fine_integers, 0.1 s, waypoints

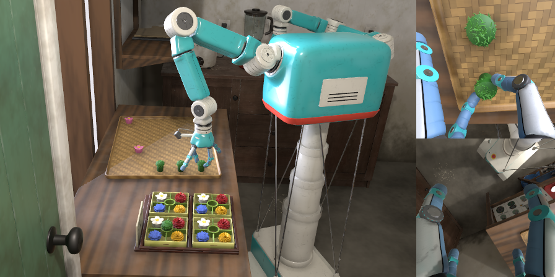R 353 21 280, 0 0 -100, 0 100 0, 126, tips 0 -73 123, 72 0 123, 0 72 123, -72 0 123. L -56 508 40, 1 0 -100, 89 45 1, 27, tips 0 20 124, 93 0 112, 0 -21 123, -95 0 109. Base. Camera -1352 978 792, 84 -32 -43, -33 -94 5
35327,2098,27992,4,-31400,5,12610,0,-7257,12321,7238,0,12328,0,7238,12327,-7238,0,12328,-5591,50752,4026,16429,26647,62,2728,0,2001,12353,9267,0,11169,0,-2068,12312,-9517,0,10904,0,0,0

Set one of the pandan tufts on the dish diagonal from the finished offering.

35350,2031,27948,3,-31404,2,12610,0,-7253,12323,7235,0,12329,0,7235,12329,-7235,0,12329,-5832,50766,5850,16432,26653,66,1277,0,1569,12275,9396,0,11001,0,-1542,12176,-9354,0,11067,-74,2,0
